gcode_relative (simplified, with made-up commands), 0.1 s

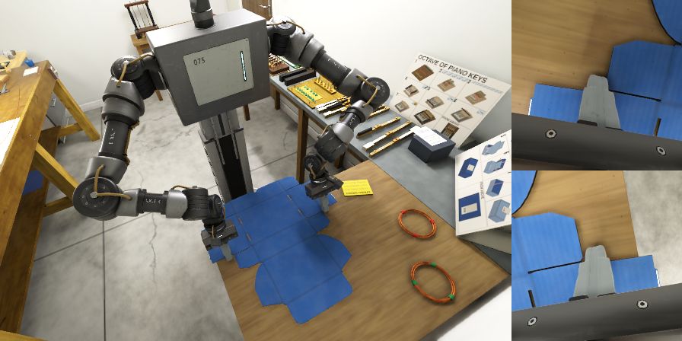R 497 -212 837, 41 -1 -91, -1 -100 0, 0. L 501 191 837, 41 0 -91, -2 -100 0, 0. Base. Camera 887 -210 1632, -64 24 -73, 44 89 -10

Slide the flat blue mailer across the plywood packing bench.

T1 G91 G1 X7.1 Y0.2 Z0.9 A1.6 B-2.3 C4.5 S0.1
T2 G91 G1 X-9.7 Y-6.6 Z1.9 A-1.3 B-2.1 C-5.0 S0.0
